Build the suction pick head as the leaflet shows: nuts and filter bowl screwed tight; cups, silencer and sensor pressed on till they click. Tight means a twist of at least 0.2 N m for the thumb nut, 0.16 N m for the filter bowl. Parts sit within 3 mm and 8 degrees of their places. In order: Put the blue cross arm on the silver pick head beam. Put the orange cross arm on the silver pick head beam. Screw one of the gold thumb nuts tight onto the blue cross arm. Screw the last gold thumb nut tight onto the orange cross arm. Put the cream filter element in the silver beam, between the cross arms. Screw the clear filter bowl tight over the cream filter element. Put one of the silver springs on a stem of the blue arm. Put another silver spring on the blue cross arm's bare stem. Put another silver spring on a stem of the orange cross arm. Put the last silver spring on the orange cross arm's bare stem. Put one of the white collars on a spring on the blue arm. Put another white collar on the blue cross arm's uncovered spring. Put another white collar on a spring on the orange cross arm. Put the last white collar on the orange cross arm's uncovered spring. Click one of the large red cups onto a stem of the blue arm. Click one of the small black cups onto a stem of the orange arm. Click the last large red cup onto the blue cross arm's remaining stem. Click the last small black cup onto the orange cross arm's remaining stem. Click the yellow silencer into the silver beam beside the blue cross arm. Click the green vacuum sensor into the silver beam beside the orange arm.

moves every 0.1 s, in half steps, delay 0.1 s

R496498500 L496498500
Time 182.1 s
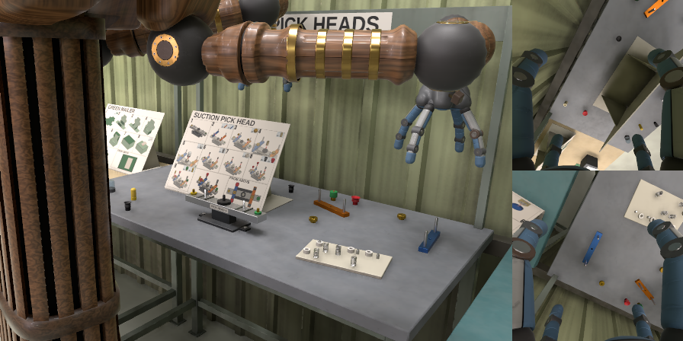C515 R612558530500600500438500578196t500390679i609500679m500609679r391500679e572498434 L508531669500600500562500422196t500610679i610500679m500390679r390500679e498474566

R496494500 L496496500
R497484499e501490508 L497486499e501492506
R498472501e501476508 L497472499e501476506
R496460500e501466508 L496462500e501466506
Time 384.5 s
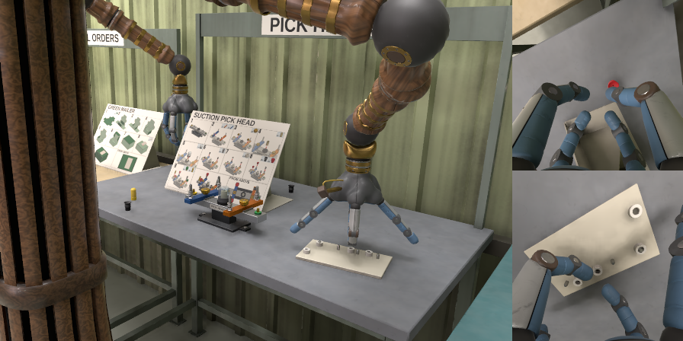C515 R561613518500600500519500598026t500477663i644500659m500523663r354500657e555489427 L427588693500600500530500596042t500531679i531500678m500470679r470500679e346459661

R497506499i503500497
R497520499
R500526500
R500526500
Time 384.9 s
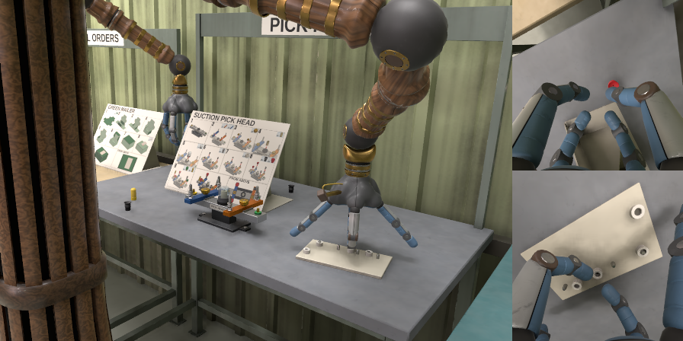C515 R561617518500600500519500598026t500477663i643500660m500523663r354500657e554492428 L427588693500600500530500596042t500531679i531500678m500470679r470500679e346459661

R497522499
R497516499
R499508498
hold
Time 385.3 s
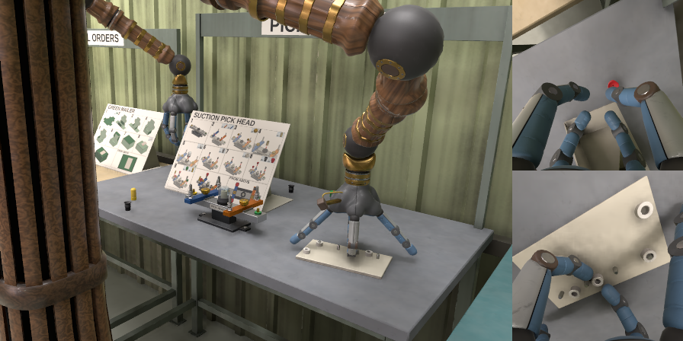C515 R561621518500600500519500598026t500477663i643500660m500523663r354500657e554495429 L427588693500600500530500596042t500531679i531500678m500470679r470500679e346459661

hold
Rt500503500i503500498m500497500
Rt500505500m500495500
Rt500505500m500495500
Rt500505500m500494500
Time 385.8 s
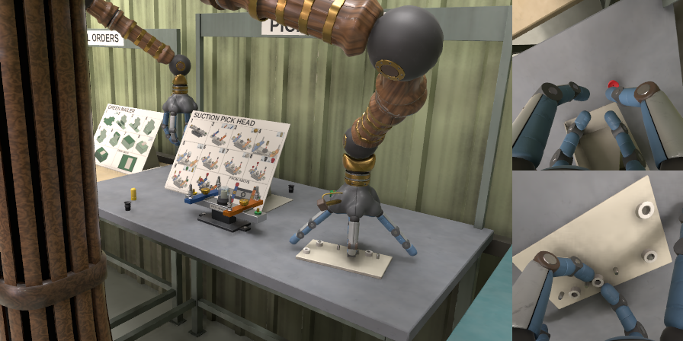C515 R561621518500600500519500598018t500481663i645500658m500519663r354500657e554495429 L427588693500600500530500596042t500531679i531500678m500470679r470500679e346459661

Rt500505500m500494500
Rt500501500m500499499
R497500499t500502498i498500502m500496496r503500503
Rt500503497i492500506m500495495r507500506
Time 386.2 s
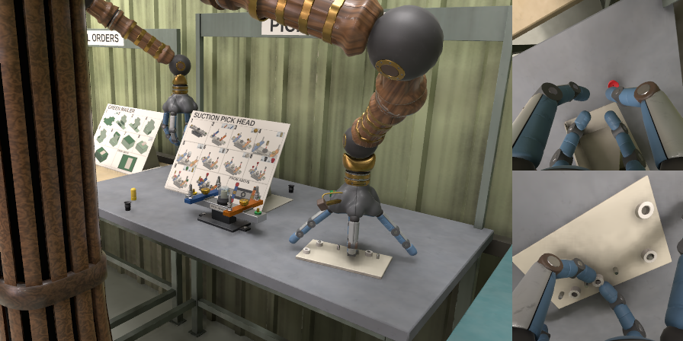C515 R561621518500600500519500598015t500483663i646500658m500517663r354500657e554495429 L427588693500600500530500596042t500531679i531500678m500470679r470500679e346459661

R497496499t500503497r507500506
R497478499t500503498i492500506m500495497r508500506e509480505
R497458499i492500506r508500506e509472500
R493438503t500503498i492500505r508500506e509464496
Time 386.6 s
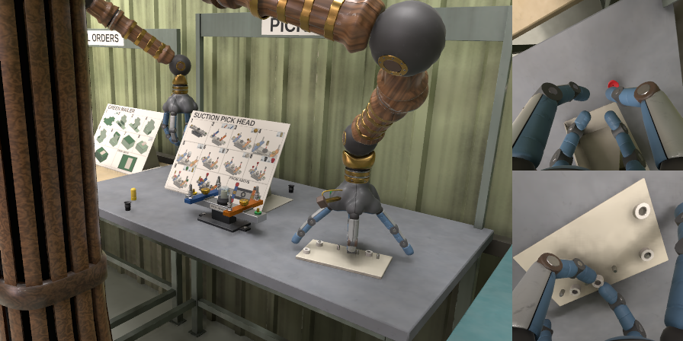C515 R561616518500600500519500598014t500484662i636500665m499517662r363500665e555491428 L427588693500600500530500596042t500531679i531500678m500470679r470500679e346459661

R484424509i492500505m501495498r508500505
R470416522500498500500i492500505r508500505
R455418536
R441430548498496501500i495500503m501495497r507500504
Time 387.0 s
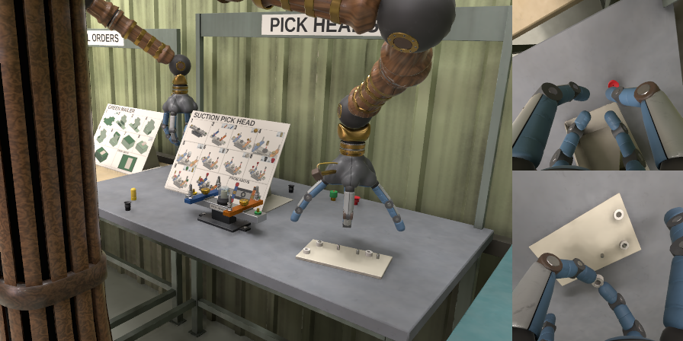C515 R555599522500600500518500598013t500484663i627500671m499516663r372500671e557483428 L427588693500600500530500596042t500531679i531500678m500470679r470500679e346459661

R427446557i494500503e526490554
R420462562501496502500e525502566
R419472564501496502500i497500502r503500501
R417480563500496500500
